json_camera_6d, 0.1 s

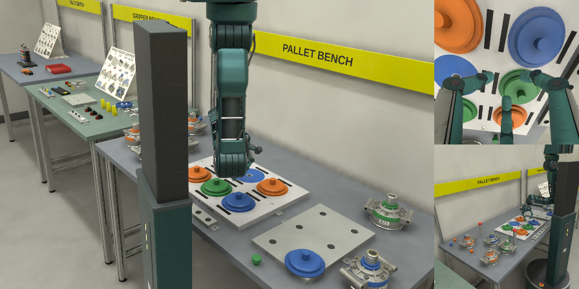R 68 104 1446, -3 91 41, -93 12 -34, 49, tips 0 -33 152, 29 17 152, -29 17 152. Base. Camera 764, 2 -91 -41
{"arm": {"position": [0.068, 0.104, 1.446], "rotation": [0.354, 0.394, -0.848, -0.935, 0.118, -0.335], "gripper": 0.049, "thumb": [0.000, -0.033, 0.152], "index": [0.029, 0.017, 0.152], "middle": [-0.029, 0.017, 0.152]}, "base": [0.000, 0.000, 0.000]}

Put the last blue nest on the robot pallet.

{"arm": {"position": [0.120, 0.111, 1.432], "rotation": [0.224, 0.405, -0.887, -0.974, 0.072, -0.213], "gripper": 0.050, "thumb": [0.000, -0.033, 0.152], "index": [0.030, 0.017, 0.152], "middle": [-0.028, 0.016, 0.152]}, "base": [0.000, 0.000, 0.000]}
